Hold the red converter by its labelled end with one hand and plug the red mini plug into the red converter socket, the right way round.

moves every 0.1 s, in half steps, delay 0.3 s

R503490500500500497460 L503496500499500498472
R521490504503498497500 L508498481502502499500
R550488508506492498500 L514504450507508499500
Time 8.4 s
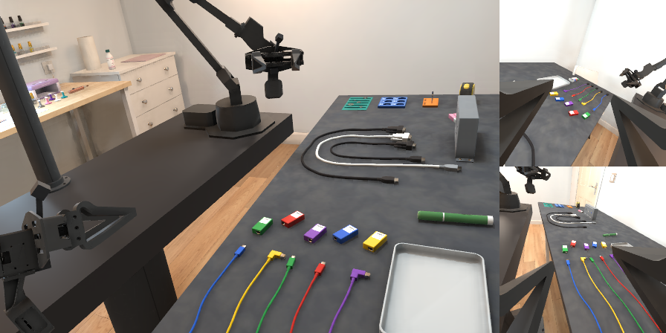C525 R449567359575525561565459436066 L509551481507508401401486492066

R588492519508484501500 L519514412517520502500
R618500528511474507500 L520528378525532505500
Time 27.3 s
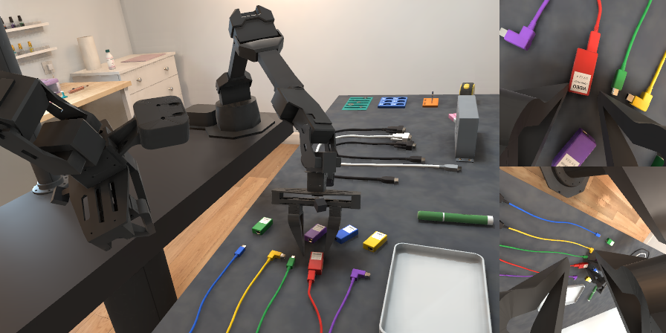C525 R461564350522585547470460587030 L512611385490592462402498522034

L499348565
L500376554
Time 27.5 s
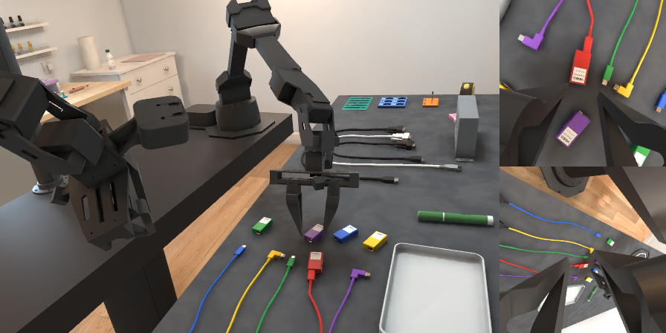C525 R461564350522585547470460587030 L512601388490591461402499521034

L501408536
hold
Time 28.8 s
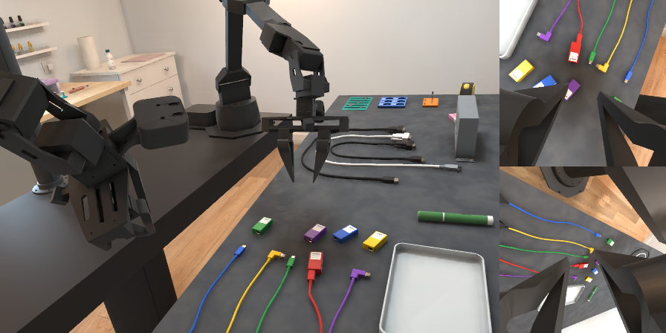C525 R461564350522585547470460587030 L512583400490591460402499521034

done
